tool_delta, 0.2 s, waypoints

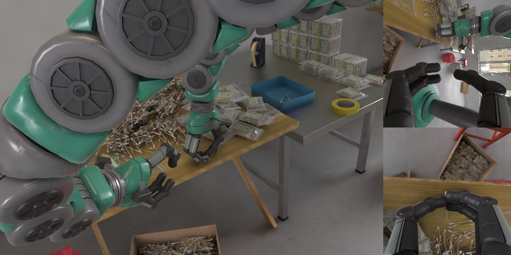R -27 527 733, -7 100 -1, -79 -6 -61, 0, tips 0 -8 129, 12 6 130, -12 5 130. L -87 406 531, 55 41 73, 46 -88 14, 21, tips 0 20 130, 12 -19 130, -12 -18 131. Camera 1029, -6 50 86, 99 12 0

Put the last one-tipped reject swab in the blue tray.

R499501486t500501499i500500499m500498499 L500500500t500500500i500500500m500500500
